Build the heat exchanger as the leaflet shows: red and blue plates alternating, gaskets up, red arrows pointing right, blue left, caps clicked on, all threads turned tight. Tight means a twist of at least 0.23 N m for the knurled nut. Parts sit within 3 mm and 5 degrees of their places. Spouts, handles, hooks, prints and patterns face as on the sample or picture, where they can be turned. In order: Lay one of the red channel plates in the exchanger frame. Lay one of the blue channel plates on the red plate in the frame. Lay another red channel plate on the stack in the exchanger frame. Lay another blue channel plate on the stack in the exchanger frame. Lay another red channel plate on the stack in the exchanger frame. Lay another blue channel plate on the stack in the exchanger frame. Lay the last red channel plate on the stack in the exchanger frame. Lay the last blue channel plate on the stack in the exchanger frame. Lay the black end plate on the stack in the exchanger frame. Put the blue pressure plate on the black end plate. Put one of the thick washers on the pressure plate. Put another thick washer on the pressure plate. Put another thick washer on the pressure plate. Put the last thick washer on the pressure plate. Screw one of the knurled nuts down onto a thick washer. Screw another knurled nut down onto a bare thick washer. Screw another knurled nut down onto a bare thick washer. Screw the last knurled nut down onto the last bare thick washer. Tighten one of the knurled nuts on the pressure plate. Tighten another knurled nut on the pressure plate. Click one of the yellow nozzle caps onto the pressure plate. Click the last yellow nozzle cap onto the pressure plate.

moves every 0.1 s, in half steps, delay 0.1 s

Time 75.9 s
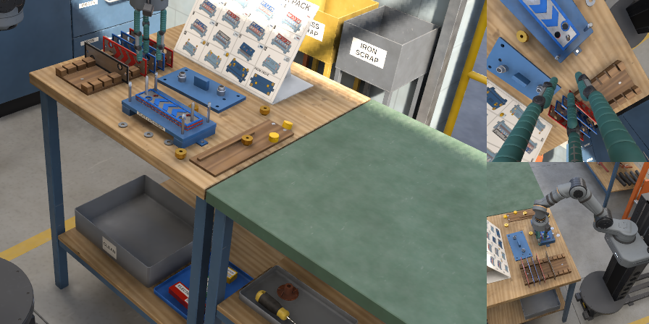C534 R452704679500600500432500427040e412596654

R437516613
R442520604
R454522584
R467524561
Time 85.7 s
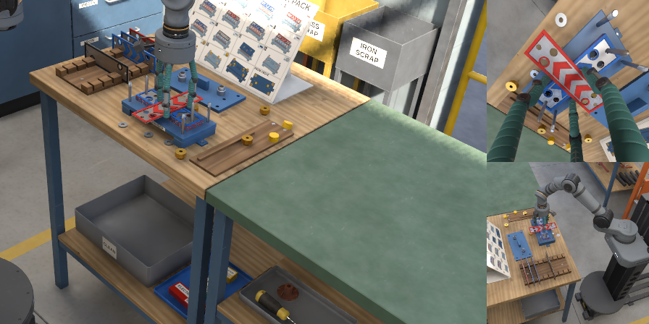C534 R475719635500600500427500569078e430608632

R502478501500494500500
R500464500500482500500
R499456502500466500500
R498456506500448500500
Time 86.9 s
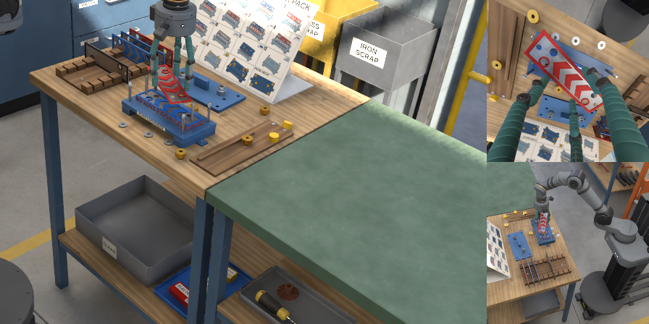C534 R474702639500600500412500453078e424600630

R500506506500452500500
R499510502500470500500
R498508501500484500500
R498504499
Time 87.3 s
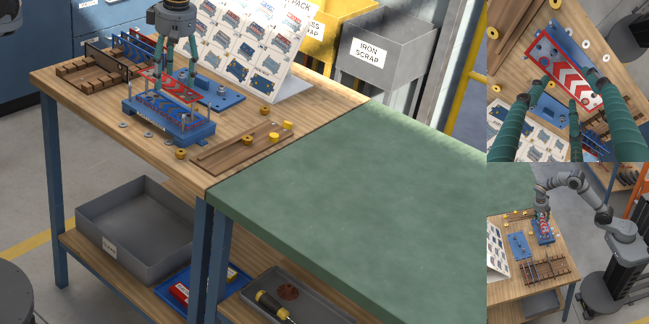C534 R474704640500600500430500428078e424600630

R500502500
hold
hold
hold
R500502500
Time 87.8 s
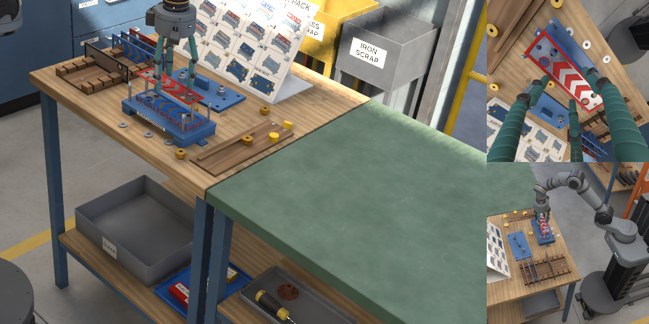C534 R474704641500600500431500427078e424601630

R500504500
R500510500
R500518500
R500532500
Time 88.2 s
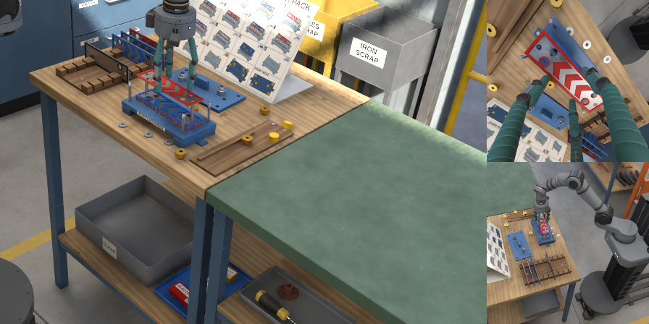C534 R474706641500600500431500427078e425601630

R500544500
R500550500
R500548500
R500532500
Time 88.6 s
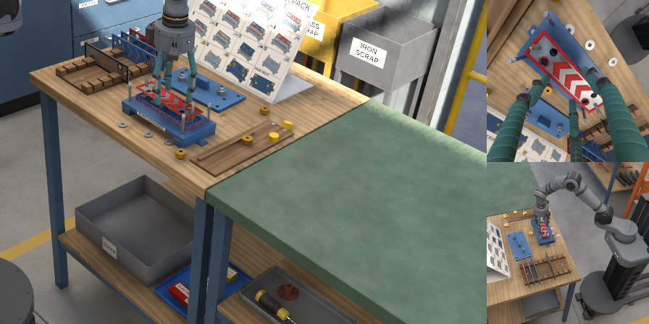C534 R474716640500600500431500427078e428605631

R500516500500500500511
hold
hold
hold
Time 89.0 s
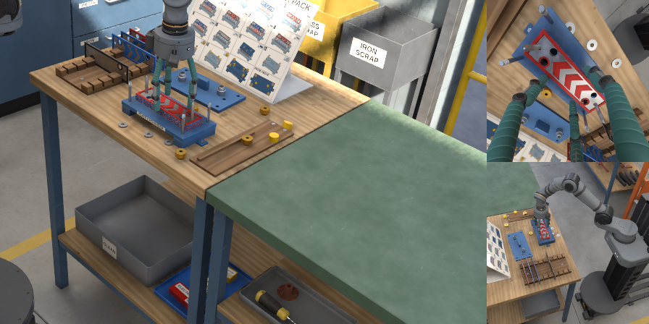C534 R474719640500600500431500427089e430607631

hold
R500488500
R500472500
R499448502
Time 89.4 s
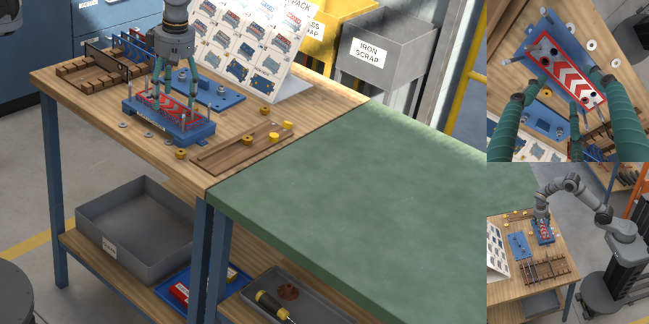C534 R474718640500600500431500427089e430607631

R499432504
R493430517
R485440537499498502460
R472466567498498501460
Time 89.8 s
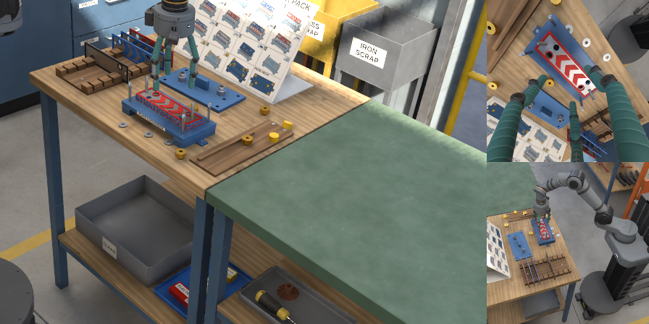C534 R473705642500600501431501427089e424600631

R460492592498500501460
R452510611500500500460
R450518617500500500460
R448520618500500500460
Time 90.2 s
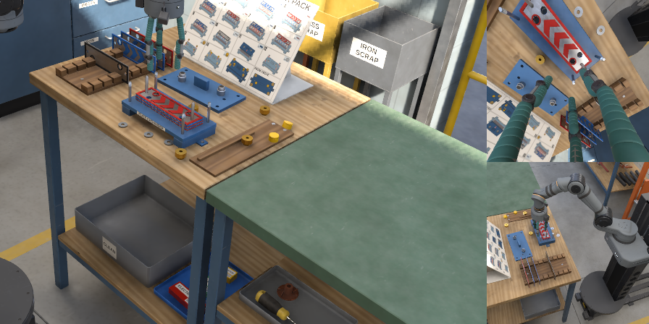C534 R463702664500600500432500427063e418597642

R448522618
R447522620
R447520620
R448520618
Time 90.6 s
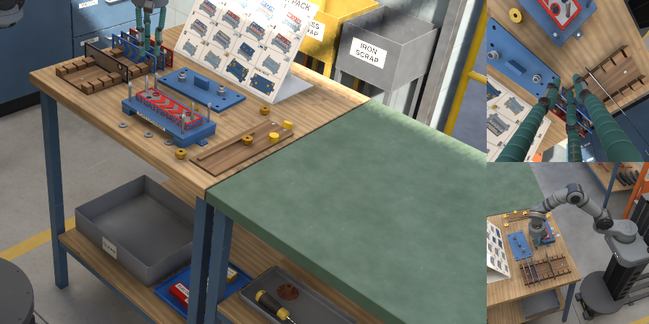C534 R451707690500600499432499427028e413599659

R451520613
R458520598
R466518579
R479514550
